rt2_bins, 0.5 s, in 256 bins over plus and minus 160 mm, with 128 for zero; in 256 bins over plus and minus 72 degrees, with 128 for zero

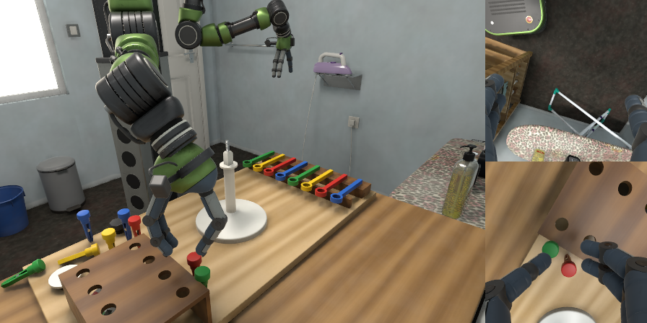R 432 -627 150, 0 -19 -98, -98 -21 4, 32, tips 0 -25 145, 12 24 147, -12 24 147. L 330 381 260, 0 0 -100, 17 99 0, 126, tips 0 75 145, 12 -74 147, -12 -74 147. Base. Camera 655 -944 449, -34 85 -41, 93 36 -3

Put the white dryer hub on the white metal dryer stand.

0 135 131 110 127 129 118 190 128 128 128 128 128 128 128 128 128 128 128 128 128 128 128 0 128 128 128 128 128 128 128 128 128 128 128 128
